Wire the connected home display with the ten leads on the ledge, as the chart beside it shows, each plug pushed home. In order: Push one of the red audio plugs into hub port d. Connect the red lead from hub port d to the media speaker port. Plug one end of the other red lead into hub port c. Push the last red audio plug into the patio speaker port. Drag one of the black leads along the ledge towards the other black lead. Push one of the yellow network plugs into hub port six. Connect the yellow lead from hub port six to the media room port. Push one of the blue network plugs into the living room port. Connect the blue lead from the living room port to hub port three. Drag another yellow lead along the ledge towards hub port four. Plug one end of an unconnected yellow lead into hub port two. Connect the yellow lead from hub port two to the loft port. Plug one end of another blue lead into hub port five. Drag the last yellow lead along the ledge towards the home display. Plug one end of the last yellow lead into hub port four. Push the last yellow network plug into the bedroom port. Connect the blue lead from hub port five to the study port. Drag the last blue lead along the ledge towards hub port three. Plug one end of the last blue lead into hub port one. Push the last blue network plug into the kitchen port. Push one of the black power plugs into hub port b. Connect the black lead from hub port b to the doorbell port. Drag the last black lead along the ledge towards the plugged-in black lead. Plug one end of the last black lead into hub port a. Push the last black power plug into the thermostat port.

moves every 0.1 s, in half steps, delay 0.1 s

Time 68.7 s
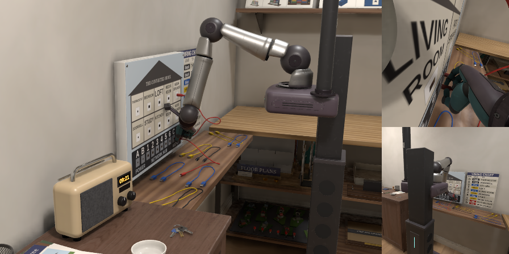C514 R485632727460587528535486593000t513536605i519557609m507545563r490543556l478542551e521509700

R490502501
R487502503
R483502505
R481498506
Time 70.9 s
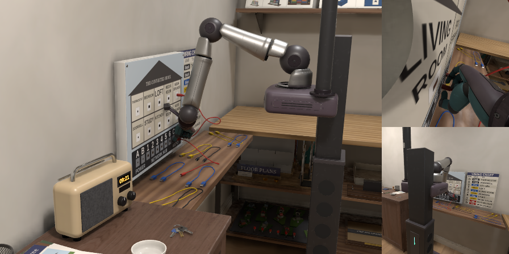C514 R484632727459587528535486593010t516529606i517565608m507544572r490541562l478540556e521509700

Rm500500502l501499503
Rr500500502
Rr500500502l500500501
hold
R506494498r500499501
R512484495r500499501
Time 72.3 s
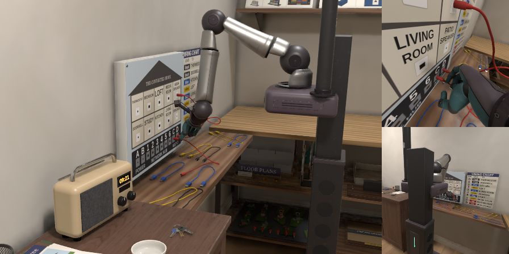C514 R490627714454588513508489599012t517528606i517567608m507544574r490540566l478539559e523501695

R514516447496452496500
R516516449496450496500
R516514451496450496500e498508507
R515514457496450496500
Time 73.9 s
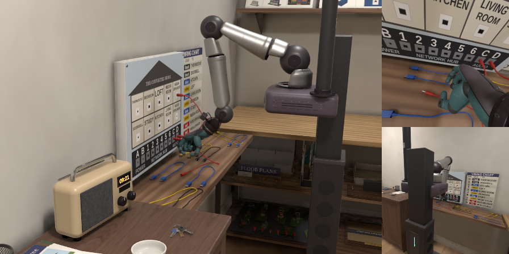C514 R497640686478592468417499555012t517528606i517567608m507544574r490540566l478539559e522508701

R498526486
R498514491
hold
hold
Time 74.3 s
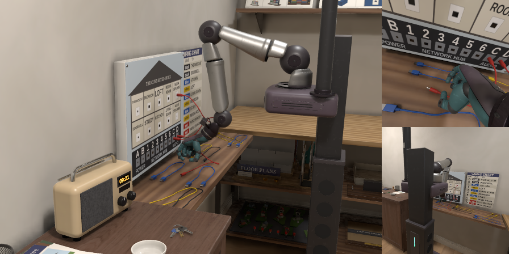C514 R497644684479592467415500553012t517528606i517567608m507544574r490540566l478539559e520512700

hold
R495510491
R490522480
R486540472501502501500
R486552472
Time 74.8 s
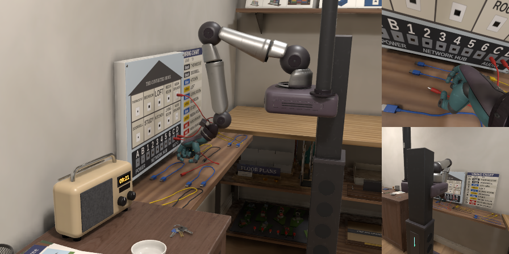C514 R496646682479592467415500553012t517528606i517567608m507544574r490540566l478539559e519515698

R491552481
R495544488
R499532496
R501524499
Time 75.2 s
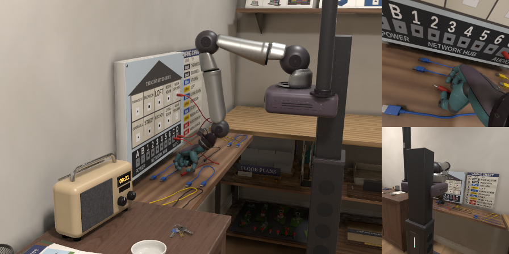C514 R494654678478592468416499554012t517528606i517567608m507544574r490540566l478539559e517524696

R501514501500500500500
R503510500
hold
hold
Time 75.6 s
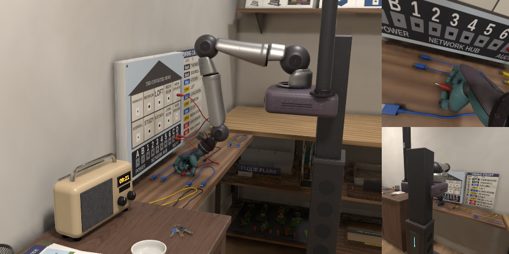C514 R493657678478592468416499554012t517528606i517567608m507544574r490540566l478539559e517526696

R501500501
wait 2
Rt500505501i500495500
hold
Rt500504500i501495500
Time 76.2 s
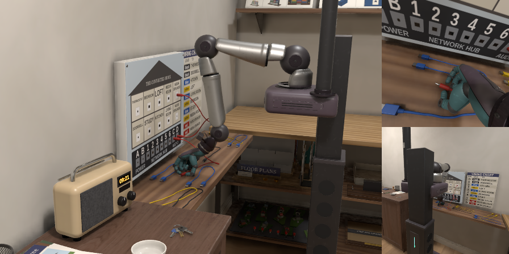C514 R494657678479592467416499554008t518531606i518563608m507544574r490540566l478539559e517526696

Ri501495500
Rt500501500i501495500
Rt499498500i500495500
Rt499497500i500495500
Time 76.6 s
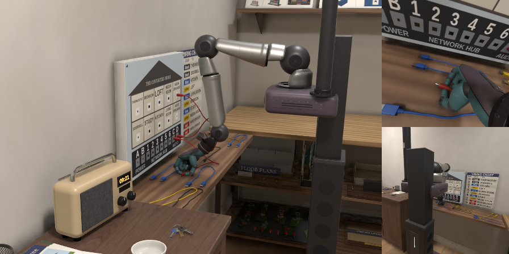C514 R493657678478592468416499554004t518532606i518557608m507544574r490540566l478539559e517526696

R503502500t499500500i500499499
Rt500504499i500498498m500500499r500500499l501501499
R503500500t501507498i501497498m500500497r500500497l501501497
Ri501496498
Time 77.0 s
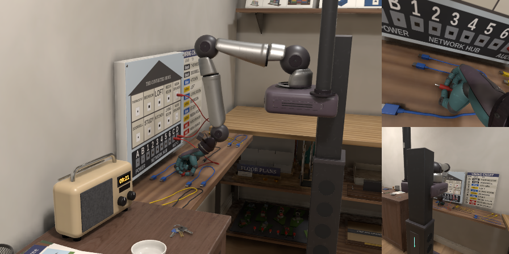C514 R494657678479592468416499554002t518533606i519556607m507544573r490540565l479539558e517526696

Rt500506498i501494498m500500497r500500497l501500497
Rt500504499i501495498m500500497r500500497l500500498
Rm500500497l500500498
Rm500500497r500500497l500500498
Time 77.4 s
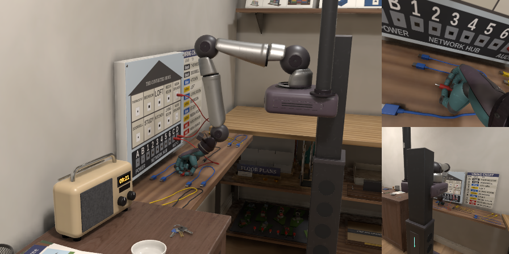C514 R493657678479592468416499554001t518534606i519556608m507544569r490540561l479540555e517526696

Rt500505498i500494497m500500497l500501498
Rm500500497r500501497l500501498
R503498500t500507496i501492496m500500497
R503492500t502514493i503487492m500501498r500501499l500501499
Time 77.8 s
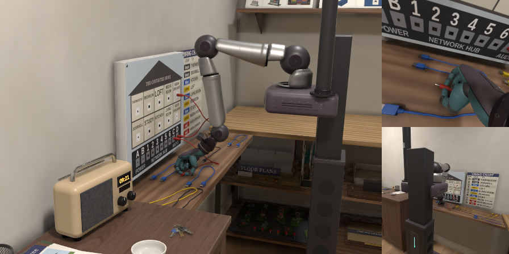C514 R493657678479592468416499554001t518534606i519556608m507544565r490541558l478541552e517526696

R507484499501502499500t502516491i503485490r500501499
R513472497503504497500t501512494i502488493m500501498l500501499
R522464491504506496500t501508496i502492496r500501498l500501499
R536454487507512493500
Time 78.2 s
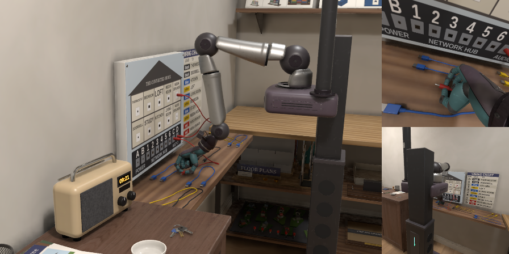C514 R495654678479593469417500555001t518534606i521555608m507545563r490542557l478542551e517522694

R549448483510518491500i499492495r499501499
R565440477513524488500r499501499
R578438476516528485500t502511494i501490494
R588436478518532481500t502513493i502488493
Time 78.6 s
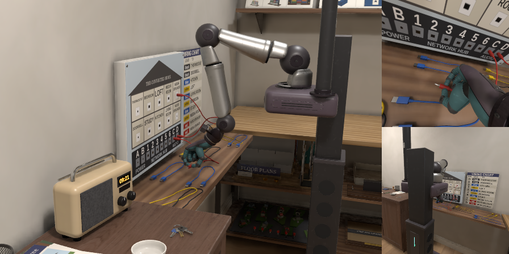C514 R504644674482596478424501565001t518534606i519555608m507545562r490543556l478542551e518512684

R593438481518536478500t502515491i502486491
R594440488517540480500t502517490i501485490
R594444494514542480500t503519488i502483488
R590450505512544481500t503519488
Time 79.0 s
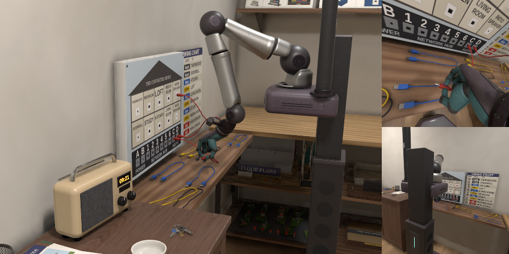C514 R520634672489599490440501580000t518535606i519555607m507545562r490543556l478542551e522501673

R587456516511544479500
R580462530508546482500
R575466543505546485500
R570472558503548489500
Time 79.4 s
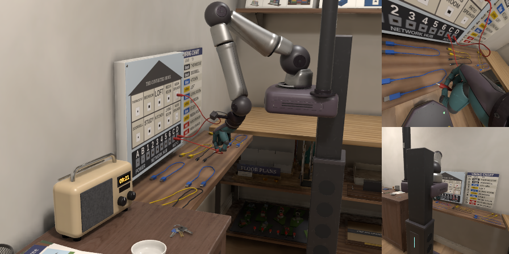C514 R533628676498600497463502593000t518535606i519555607m507545562r490543556l478542551e526493672

R565478570503548492500
R561486580502550496500
R554490588503548500500t502515492i503486491r500501500
R550494595503548503500t501510494i502490494m500500499r500501499l500500499
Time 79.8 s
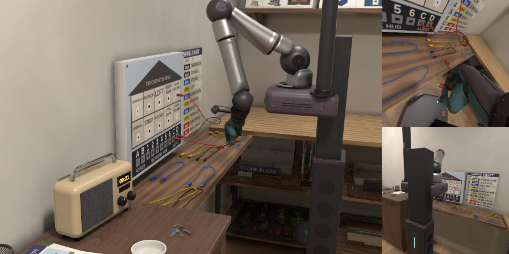C514 R544625688500600498491502600000t518535606i519555607m507545562r490543556l478542551e527490681

R547496598504548507500t501508496i502492496
R544498597505546512500
R543502593506546516500l501500500
R539502583507542520500e499520565
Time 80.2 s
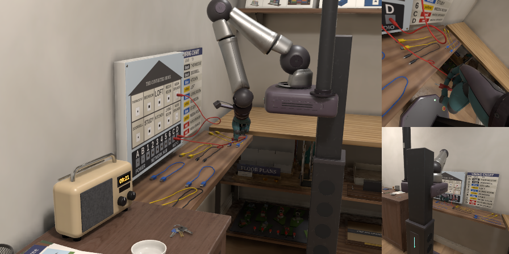C514 R552625706493600502521500598001t518535606i520556608m507545562r490543555l478542550e528491692

R536502570510540523500
R524496557514536528500
R503490546517532531500
R462480536519522531500
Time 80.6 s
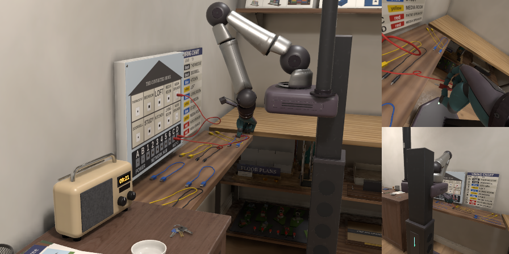C514 R554624716479597512541497591001t518535606i520556608m507545562r490543555l478542550e527495699

R423470534521514527500
R393464533520504520500
R379462533518498514500
R373462532514494509500
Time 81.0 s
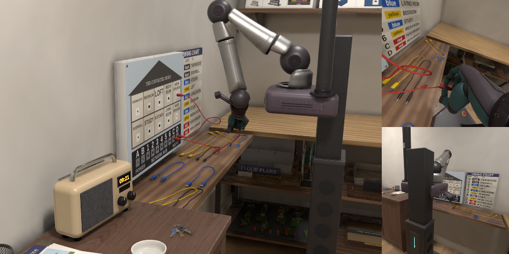C514 R539619721470592523544492589001t518535606i520556608m507545562r490543555l478542550e530490697

R372462534511492506500
R372464534510492505500
R375464534508490503500t500510495i500490494m500500501r500500501
R382468533507490502500
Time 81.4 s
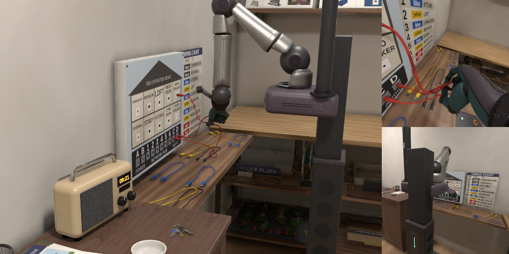C514 R517613727466590527540488591001t518535606i519556608m507545562r490543555l478542550e533484695

R393472531505492503500
R411480526504494502500
R425484521504496502500
R442490516
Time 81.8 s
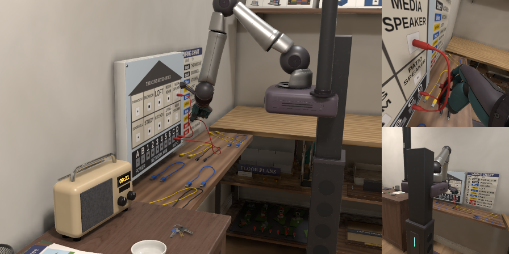C514 R500609732465589528537486592001t517535606i519556608m507545562r490543556l478542550e534484696

R458492513501498501500
R478496509
hold
hold
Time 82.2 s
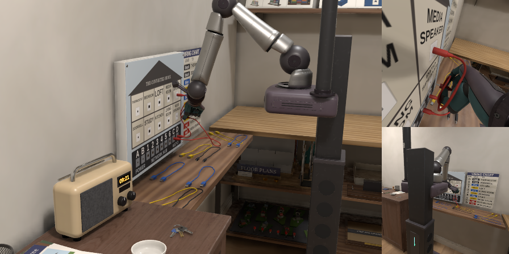C514 R495608734464589528536485592001t517535606i519556608m507545562r490543556l478542550e533485697

R501498501
hold
hold
hold
R496502504500502500500
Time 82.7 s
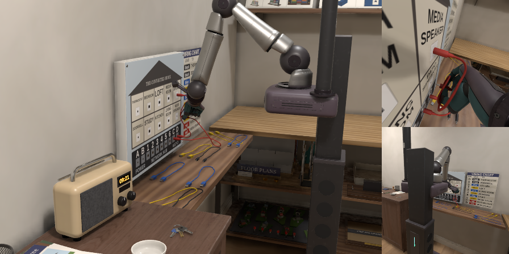C514 R495608734464589528536485592001t517535606i519556608m507545562r490543556l478542550e533485697

R488506508500504500500
R485506508
R487502506
R491498505
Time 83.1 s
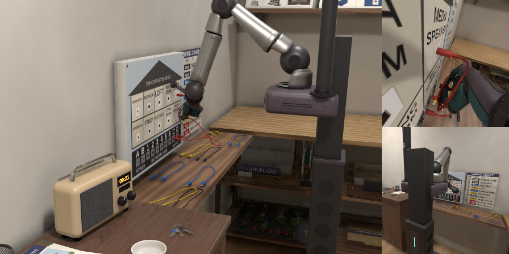C514 R493609735464589529538485591001t517535606i519556608m507545562r490543556l478542550e532486697

R493496504
R493496504
R494494502
R494494502t501511495i502489494l500500501
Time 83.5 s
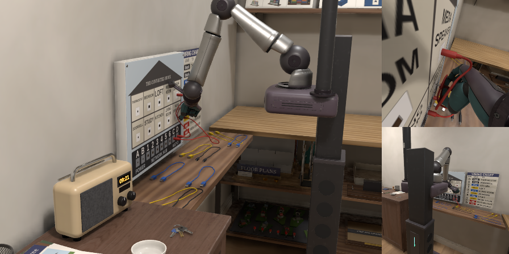C514 R491609736464589529538485591001t517535606i519556608m507545562r490543556l478542550e532486697

Rt502513494i503487493
Rt503515492i503485491
Rt503517490i503483489
Rt503519489i504482488
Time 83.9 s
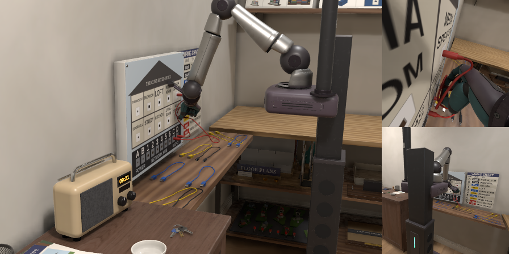C514 R491609736464589529538485591000t516535606i519556608m507545562r490543556l478542551e532486698

Rt504521487i505480486
R496496501i504480486
R491496502501500501500
R487496503501500504500
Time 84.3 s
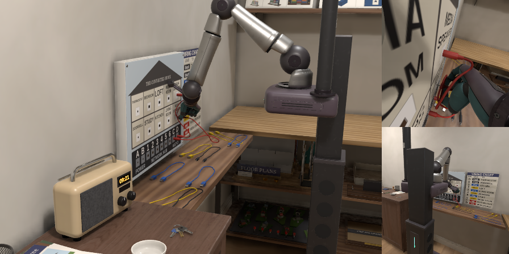C514 R491609736465589529538485591000t516535606i519555608m507545562r490543556l478542551e532486697

R486496505502500506500
R486496505502498506500
R483494505502498506500
R478494506502498506500
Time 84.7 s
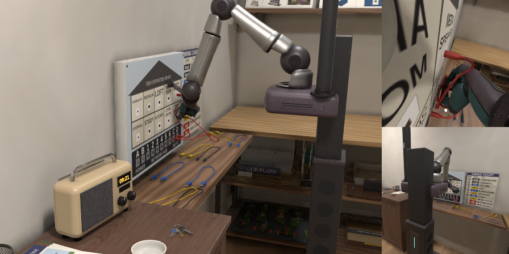C514 R490608736462587530538485591000t515535606i519556608m507545562r490543556l478542551e532487697

R476494506502498506500
R477494504502498506500
hold
hold
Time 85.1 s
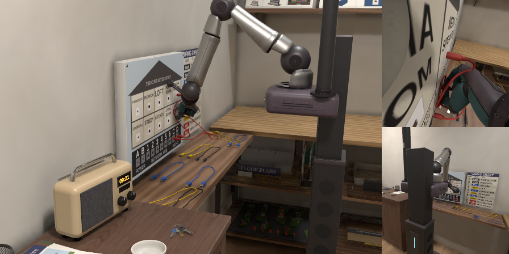C514 R488608737460586532538484591000t515535606i519556608m507545562r490543556l478542551e531488697

hold
R493496501
R500498500
R501498499t505515491i503486490m500499503r500499502l501499502
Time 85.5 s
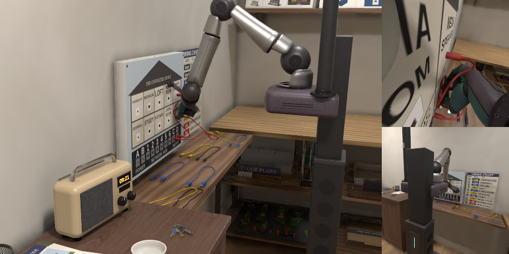C514 R488608737459586532538484591000t515535606i519556608m507545562r490543556l478542551e531488697

Rt504503499i501498497m500498507r500499503l500499503
Rt502495501i499507499m499499506r500498508l501497507
Rt502493502i499509500m499499508r500498507l500499504
Rt501493502i498508500m500500506
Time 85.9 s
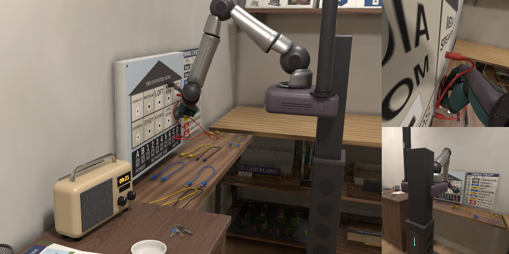C514 R487608737459585532538484591006t517532607i518561607m506543570r490541563l478540557e531488696

Rt501496500i499504500m500500502r500499503l500500502
Ri500501500m500501502
Ri500499500
Rt500500499
Rt500501499l501500501
hold
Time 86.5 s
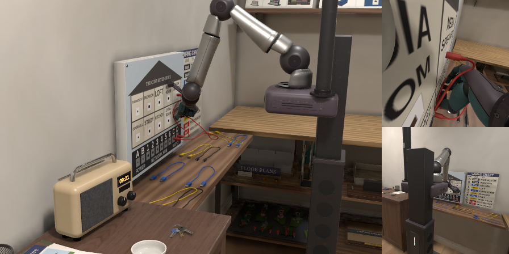C514 R488608736459585532538484591011t518529606i517565608m506544574r490540566l479540560e531487696

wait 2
R509492498t500501500i500498499
R519482494500498500500t500506498i501493497m500500498r500501498l500500498
R532472488497496500500t500502500i501497499m500500499r500500499l500499500
R545466481496490501500t500508498i501493498m500500498r500500498l500500498
R562466474492482500500t500500501i500499501m500500501r500500501l500500501
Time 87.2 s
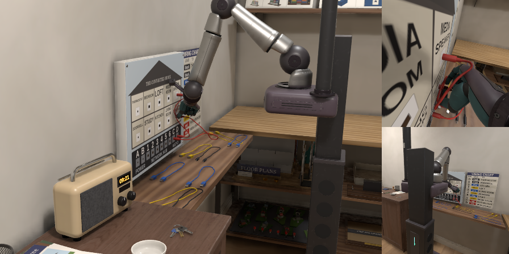C514 R491604734458586530535485592004t518533605i519560606m506544573r490540565l479539559e534483696

R577468466489474499500t500498502i499503502
R586480461487466498500t500496502
R588490457485460498500
R581506455483458496500
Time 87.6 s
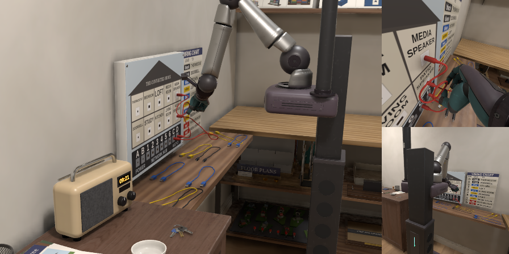C514 R504601727454587516518491598007t517532607i518563608m506544574r490540566l478539559e543474695

R568520450483458493500
R547542442484458491500
R525560435484458488500
R497574428485462486500
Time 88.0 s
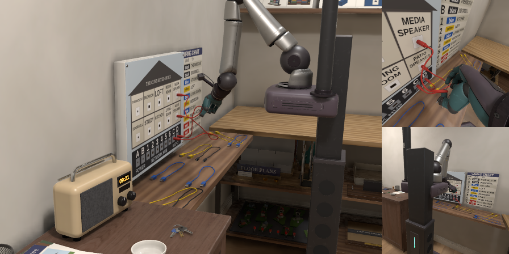C514 R513605719456590499497499600007t518531607i518563608m506544574r490540566l478539559e543474699

R476582419488466484500e442562504
R460578407494472484500
R455568398497474484500
R458554387501476486500
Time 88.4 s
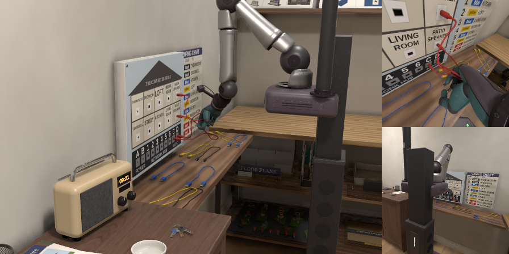C514 R508618705466593486478507597007t518531607i518563608m506544574r490540566l478539559e533484696

R465542379504476486500
R472532372508476485500
R478526370509476484500
R484524367512474484500
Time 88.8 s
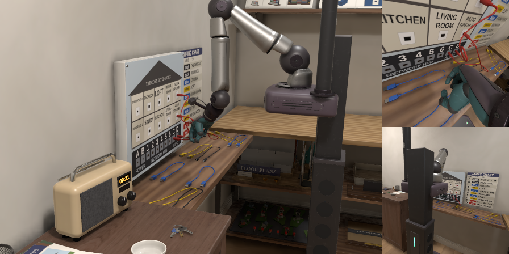C514 R502626684476596484465507594007t518531607i518563608m506544574r490540566l478539559e528490681

R488522366514472485500
R491524366514472485500
R493528369515472487500
R496532381513474488500
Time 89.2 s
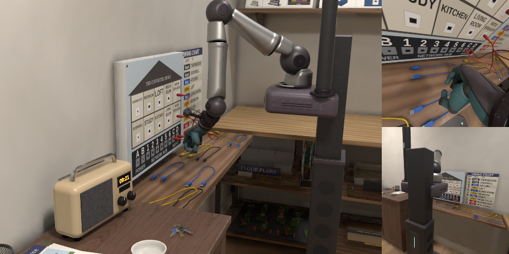C514 R499630662487599489452504587007t518531607i518563608m506544574r490540566l478539559e526495665

R496534394513476491500
R495536416512480492500
R495538435509484495500
R497538457504490496500
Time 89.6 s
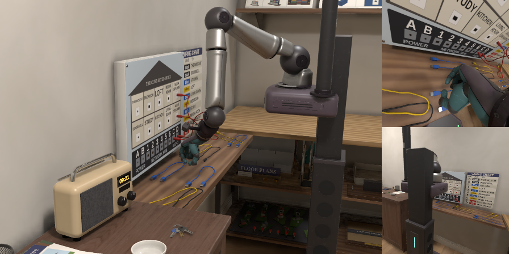C514 R498636645495600495440500580007t518531607i518563608m506544574r490540566l478539559e525503655

R497532476
R498520489500498500500
hold
hold
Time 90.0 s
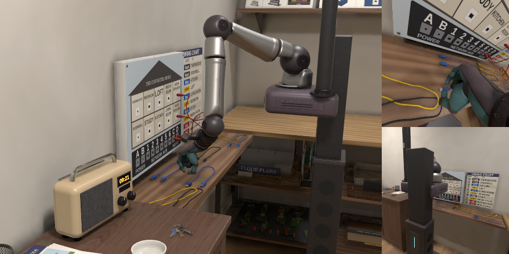C514 R497641640496600497438500578007t518531607i518563608m506544574r490540566l478539559e524508652

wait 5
R504498502
hold
hold
R501498501
hold
R501500501t500499500i500501500
R497514497
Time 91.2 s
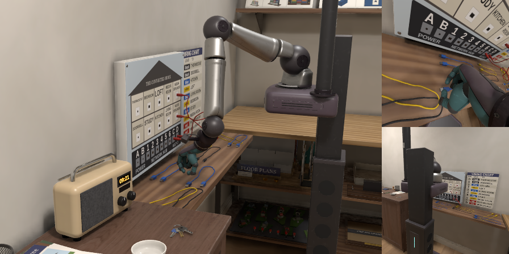C514 R497642640496600497438500578007t518531607i518563608m506544574r490540566l478539559e524508652

R495532491
R491552487
R490562485500498500500
R492560488
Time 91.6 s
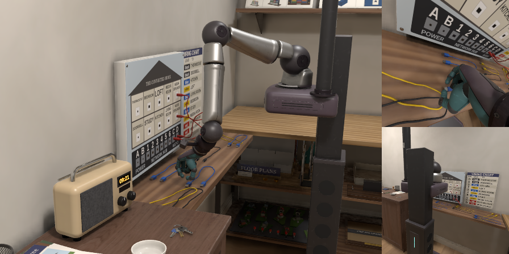C514 R495650638496600497437500578008t518531607i518564608m506544574r490540566l478539559e522515650

R496548493
R500534497
R501524501
R501516501
